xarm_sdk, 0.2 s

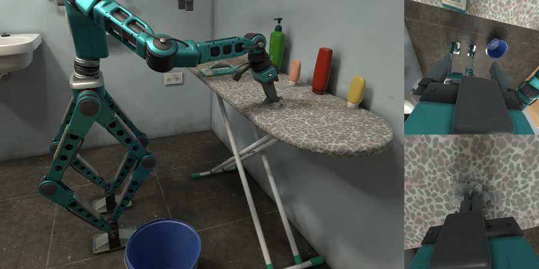R 614 -418 771, 42 -3 -91, -7 -100 0, 7. L 403 -72 1051, 0 0 -100, 0 -100 0, 94. Camera 69 -1242 1113, 29 84 -45, 95 -33 0
right.set_servo_cartesian([614.1, -417.9, 771.4, -179.9, -25.0, -4.0])
right.set_gripper_position(67)
left.set_servo_cartesian([403.4, -72.3, 1051.0, 180.0, 0.0, 0.0])
left.set_gripper_position(850)

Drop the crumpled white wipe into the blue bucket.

right.set_servo_cartesian([603.7, -411.1, 771.4, -179.9, -24.9, -3.9])
right.set_gripper_position(64)
